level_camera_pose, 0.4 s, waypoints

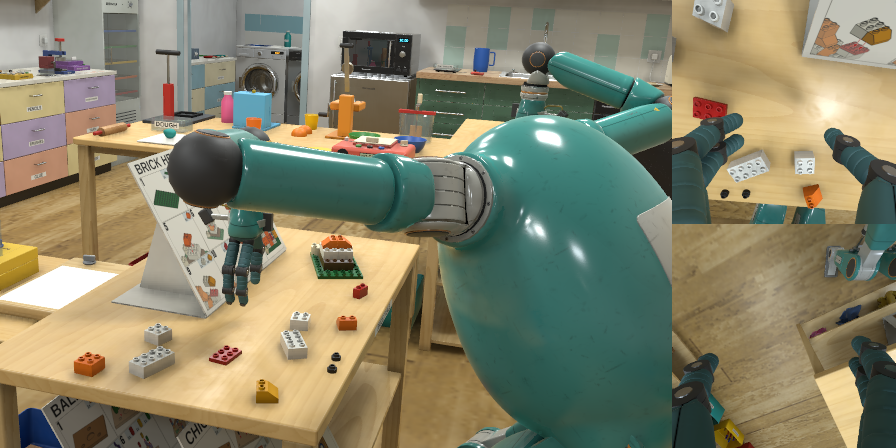R 449 307 1647, -1 100 0, -61 -1 -79, 126, tips 0 -75 146, 12 74 147, -12 74 147. L -129 450 1163, -1 100 0, 21 0 98, 80, tips 0 49 146, 12 -48 147, -12 -48 147. Base. Camera 1251, 1 28 96, 100 -5 0
R612577662499600500439499421126t500500500i500500500m500500500 L468613541499600500521500598080t500500500i500500500m500500500 B500500500

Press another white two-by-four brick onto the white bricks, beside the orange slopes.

L467618539499600501501499600080
